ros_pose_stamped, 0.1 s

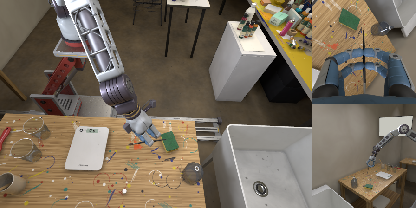R 573 -600 228, 39 -18 -90, 64 -65 41, 0, tips 18 -8 130, 18 5 130, -18 9 131, -18 -9 131. Camera 571 -865 832, 3 58 -82, 100 2 5
pose: {position: {x: 0.5731, y: -0.5996, z: 0.2284}, orientation: {x: 0.896, y: 0.386, z: 0.148, w: 0.165}}
gripper: {position: 0.0000}
thumb: {thumb_x: 0.0184, thumb_y: -0.0078, thumb_z: 0.1298}
index: {index_x: 0.0184, index_y: 0.0052, index_z: 0.1301}
middle: {middle_x: -0.0184, middle_y: 0.0089, middle_z: 0.1310}
ring: {ring_x: -0.0184, ring_y: -0.0086, ring_z: 0.1310}

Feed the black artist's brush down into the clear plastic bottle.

pose: {position: {x: 0.6105, y: -0.6199, z: 0.2479}, orientation: {x: 0.863, y: 0.460, z: 0.076, w: 0.195}}
thumb: {thumb_x: 0.0184, thumb_y: -0.0066, thumb_z: 0.1291}
index: {index_x: 0.0184, index_y: 0.0024, index_z: 0.1286}
middle: {middle_x: -0.0184, middle_y: 0.0042, middle_z: 0.1285}
ring: {ring_x: -0.0184, ring_y: -0.0041, ring_z: 0.1286}
